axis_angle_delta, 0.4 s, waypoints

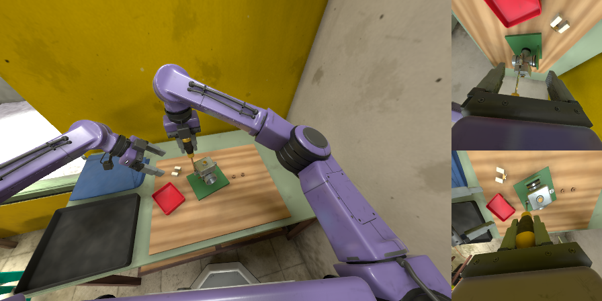R 487 96 273, 0 0 -100, 24 -97 0, 30. L 487 213 198, 9 -64 -76, 99 15 0, 85. Base. Camera 129 -5 639, 67 -5 -74, -7 -100 0

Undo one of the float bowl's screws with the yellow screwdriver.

right position: 0.1 -0.1 -0.1; rotation: 0.00 0.00 1.00 62.5; gripper: 0.0
left position: 0.0 0.0 0.0
base: 0.0 0.0 0.0
